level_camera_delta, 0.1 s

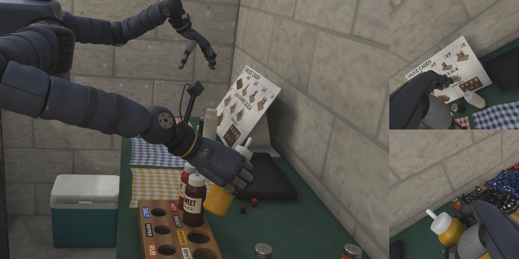R 126 376 846, 43 59 68, 81 9 -59, 39, tips 15 16 124, 21 69 125, 4 70 125, -13 71 122, -29 70 109. L 35 287 1511, 0 100 0, -94 0 -34, 96, tips 15 12 123, 21 -106 124, 4 -106 125, -13 -107 122, -28 -104 102. Base. Camera 605, 3 33 94, 100 -9 0

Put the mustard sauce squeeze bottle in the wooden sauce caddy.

R492503500510492491485t501529493i500486496m500490497r500496499l501497500 L500500500 B500500500
